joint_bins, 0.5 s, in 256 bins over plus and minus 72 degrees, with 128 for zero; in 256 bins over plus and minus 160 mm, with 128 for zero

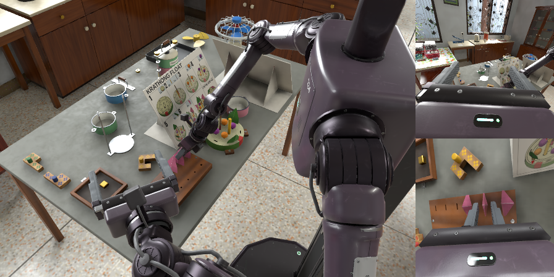R joints 54 49 -106 86 -12 -29 -45, 510 -236 71, 50 7 -86, -37 -88 -29, 25. L joints -11 48 42 124 -62 28 -116, 457 259 590, 57 -82 -7, -82 -58 0, 110. Torso joints 887. Base. Camera 246 594 1041, 13 -69 -71, -98 -19 0

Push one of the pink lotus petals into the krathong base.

126 123 128 120 129 131 128 59 128 128 128 128 128 128 128 255 128 128 128 128
